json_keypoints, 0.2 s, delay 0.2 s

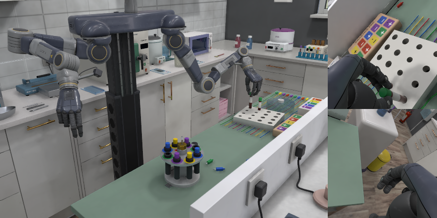R 379 -438 246, 0 0 -100, 92 -39 0, 45, tips 15 17 124, 24 77 125, 7 77 126, -10 40 66, -21 39 60. L 300 593 125, 0 0 -100, -100 9 0, 11, tips 15 -32 125, 24 -56 126, 7 -59 125, -10 -40 66, -22 -39 59. Base. Camera 1278 -729 677, -75 54 -38, 59 80 -2
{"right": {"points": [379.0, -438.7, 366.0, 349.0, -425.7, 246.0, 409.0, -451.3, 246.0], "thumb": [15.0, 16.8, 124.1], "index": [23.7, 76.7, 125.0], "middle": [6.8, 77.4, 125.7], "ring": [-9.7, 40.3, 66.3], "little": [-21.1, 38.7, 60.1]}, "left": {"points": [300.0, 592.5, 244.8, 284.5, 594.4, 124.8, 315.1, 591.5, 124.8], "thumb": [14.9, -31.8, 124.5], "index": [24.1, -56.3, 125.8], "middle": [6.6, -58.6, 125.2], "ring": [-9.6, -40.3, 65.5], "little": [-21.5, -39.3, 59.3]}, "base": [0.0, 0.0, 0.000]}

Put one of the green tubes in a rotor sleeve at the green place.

{"right": {"points": [379.2, -439.0, 365.9, 349.0, -425.9, 245.9, 409.4, -451.7, 245.8], "thumb": [15.2, 16.7, 124.1], "middle": [6.8, 77.3, 125.7], "ring": [-9.7, 40.4, 66.3], "little": [-20.8, 38.6, 60.1]}, "left": {"points": [332.3, 528.3, 285.2, 322.8, 530.1, 165.2, 342.5, 526.6, 165.3], "thumb": [15.9, -45.7, 120.5], "index": [22.9, -49.9, 123.9], "middle": [5.8, -53.1, 123.0], "ring": [-9.6, -40.3, 61.2], "little": [-20.4, -39.3, 55.9]}, "base": [-0.1, -0.1, 0.000]}
